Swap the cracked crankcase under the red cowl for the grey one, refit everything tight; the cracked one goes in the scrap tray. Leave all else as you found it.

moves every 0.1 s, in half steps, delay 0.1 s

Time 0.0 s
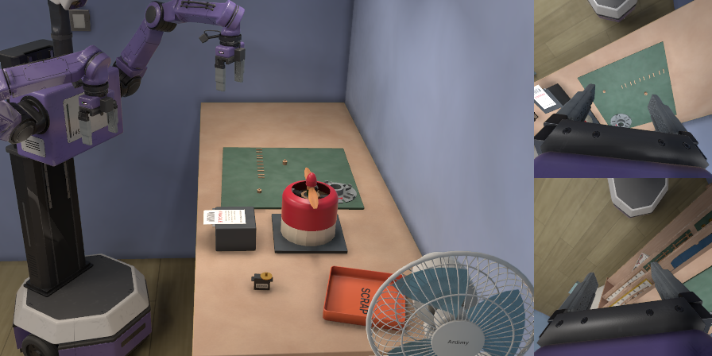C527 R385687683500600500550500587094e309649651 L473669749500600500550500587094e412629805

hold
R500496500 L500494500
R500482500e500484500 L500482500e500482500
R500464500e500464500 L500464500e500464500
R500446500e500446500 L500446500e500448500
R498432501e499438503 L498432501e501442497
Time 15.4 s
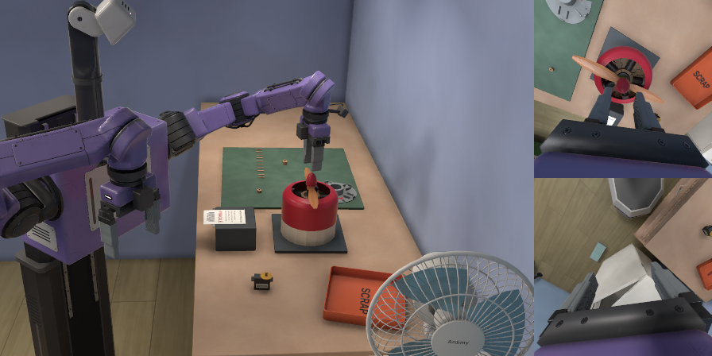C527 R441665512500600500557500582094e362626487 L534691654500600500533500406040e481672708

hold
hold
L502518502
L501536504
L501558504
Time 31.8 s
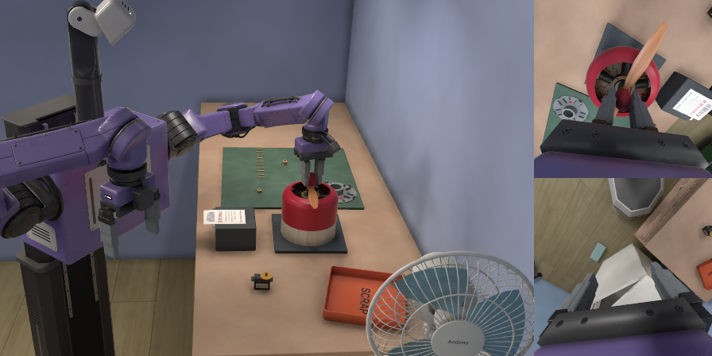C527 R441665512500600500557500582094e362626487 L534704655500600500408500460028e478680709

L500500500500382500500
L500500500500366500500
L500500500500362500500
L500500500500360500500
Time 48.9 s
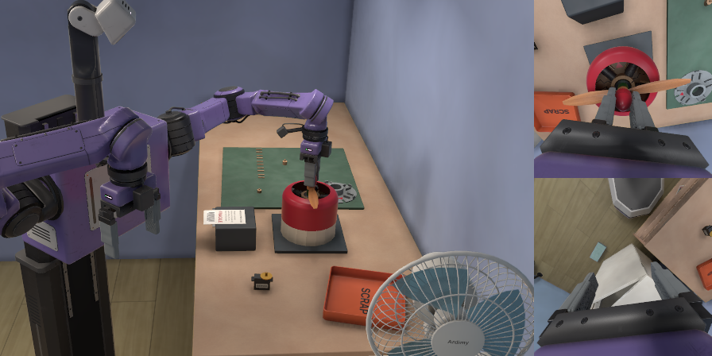C527 R441665512500600500557500582094e362626487 L534704655500600500514500599028e476669712

L500494500500360500500
L500494500500360500500
L500494500500358500500
L500494500500366500500
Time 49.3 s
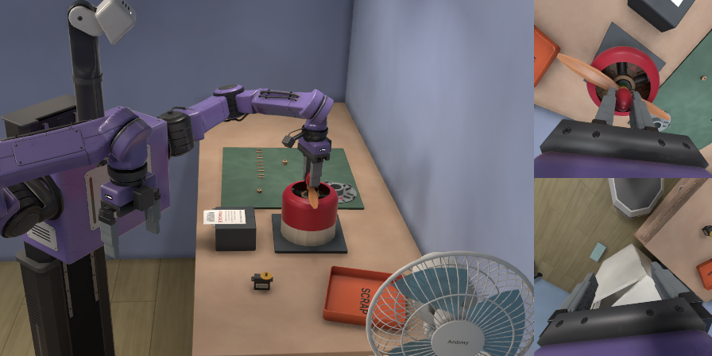C527 R441665512500600500557500582094e362626487 L534704655500600500441500581028e475668712

L500494500500402500500
L500500500500444500500
L500500500
hold
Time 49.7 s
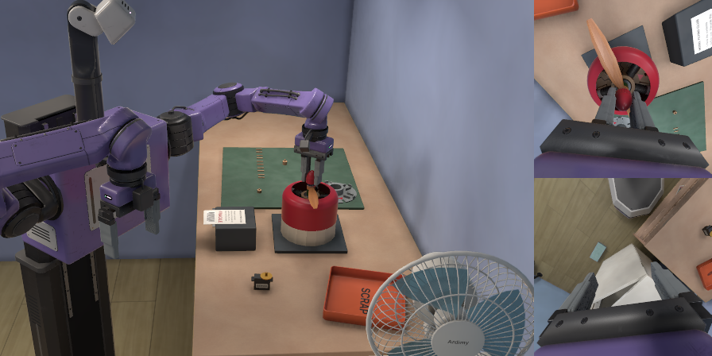C527 R441665512500600500557500582094e362626487 L534703655500600500413500549028e475667712

hold
hold
L500490500
L500480498
L509466493500506500500
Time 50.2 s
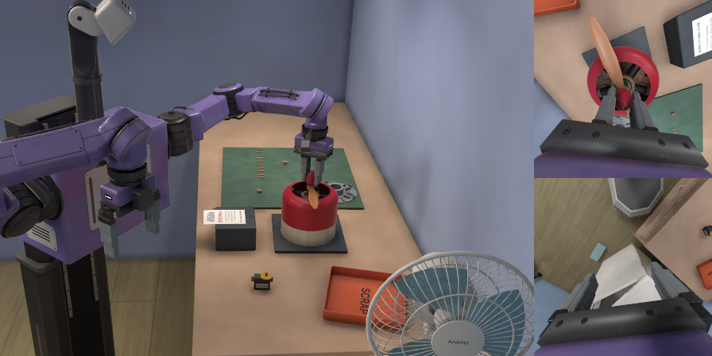C527 R441665512500600500557500582094e362626487 L534702655500600500413500549028e475667712

L521460483500516500500
L549466462500530500500
L575478440500542500500
L599494422500552500500
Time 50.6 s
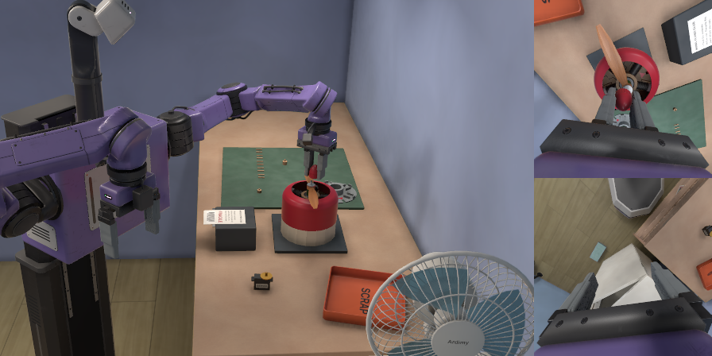C527 R441665512500600500557500582094e362626487 L538697652500600500418500557028e483666707

L610508413500558500500
L615518410500560498500
L613528410500562498500
L611542411500562498500
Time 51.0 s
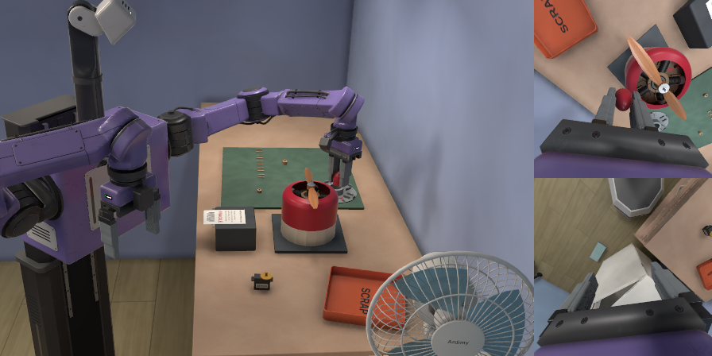C527 R441665512500600500557500582094e362626487 L556698638499600500439499579028e499664692

L606558415498562498500e569518392
L596580423498562498500e556528400
Re498502500 L585600433498562498500e543542406
L568618449501562496500e530550422
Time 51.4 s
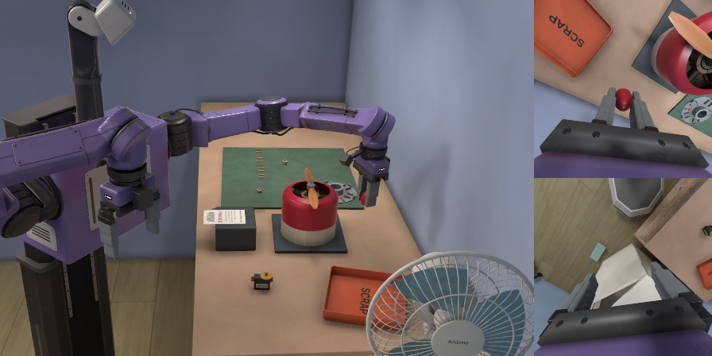C527 R441665512500600500557500582094e362626487 L572707625498600500469500595028e509667675

L551632464501562496500
L530642477499562496500
L518642489498560498500
L509628495498550498500
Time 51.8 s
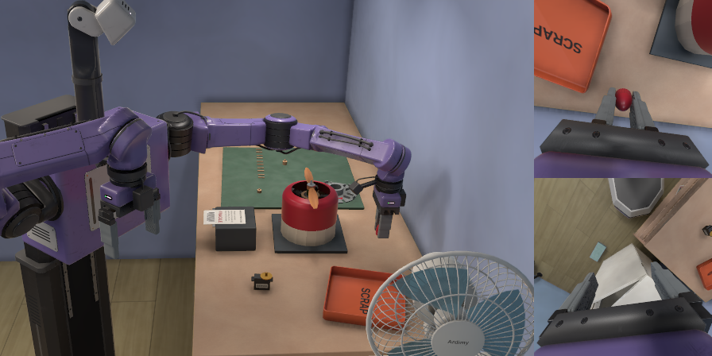C527 R441665512500600500557500582094e362626487 L580727619499600500502500600028e511675667

L504604501500536498500
L500574502500522498500e497532493
L498546502
L498524500
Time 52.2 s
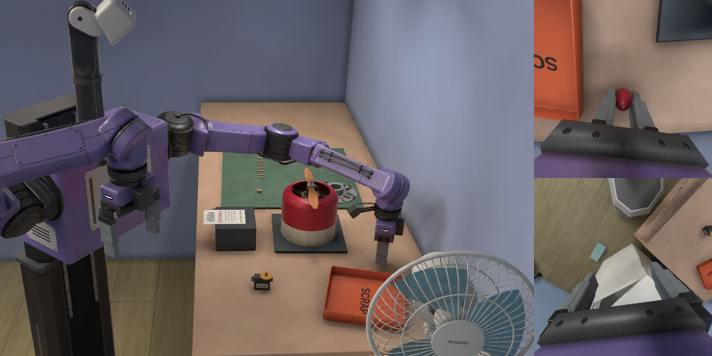C527 R441665512500600500557500582094e362626487 L581743619500600500522500598028e511680665

hold
L500504500
hold
hold
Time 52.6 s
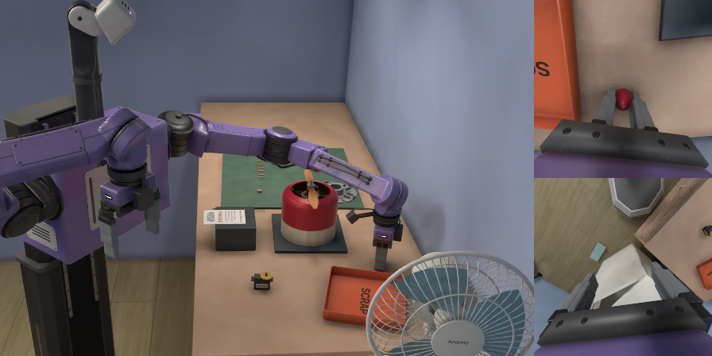C527 R441665512500600500557500582094e362626487 L581746619500600500523500597028e511681665

hold
L500500500500500500514
hold
hold
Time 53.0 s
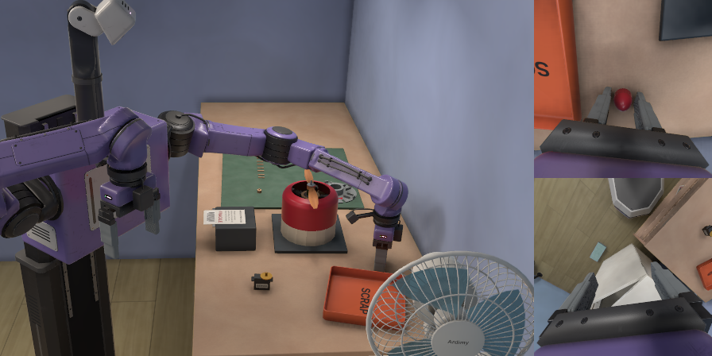C527 R441665512500600500557500582094e362626487 L581746619500600500523500597042e511681665

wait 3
L500478500
L500452502500502500500
L500412502500512500500
L500382502500526500500
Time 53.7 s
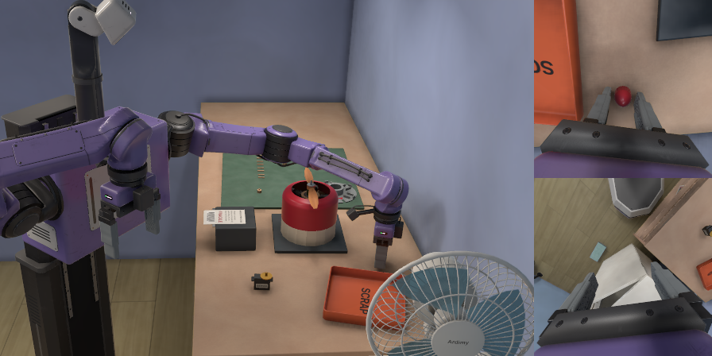C527 R441665512500600500557500582094e362626487 L581740619500600500524500597042e511679666

L493362503500544500500e504458511
L486356510500556500493e501460516
L470360523500564500500e494460535
L453368539500566500500e485464554
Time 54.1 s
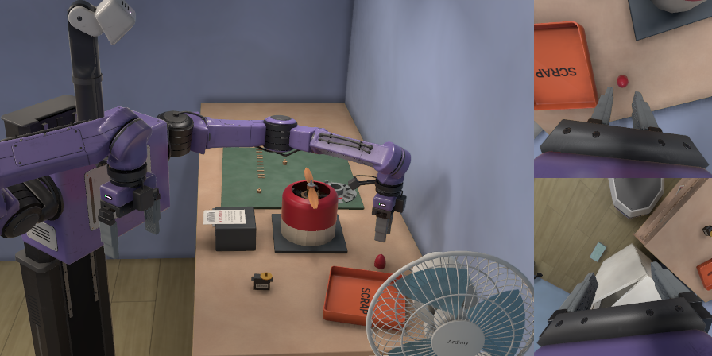C527 R441665512500600500557500582094e362626487 L579718620500600500549500587035e511672669

L429388557500568500500
L411410570500568502500
L397438582502568502500
L387460588502568502500
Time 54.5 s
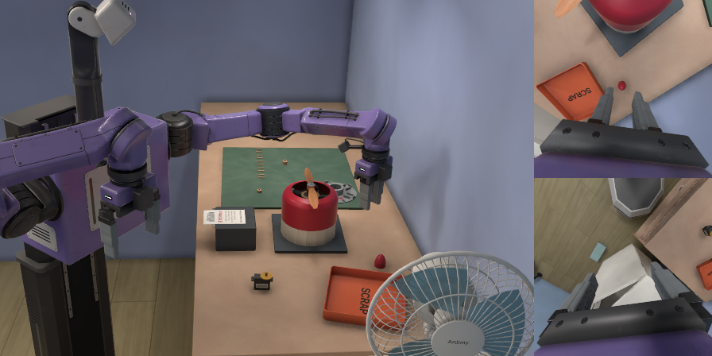C527 R441665512500600500557500582094e362626487 L567702630501600499577500564035e505667683

L381480591502568502500
L378492593502568502500
L378498593502566502500
L385500588502564502500e387484588
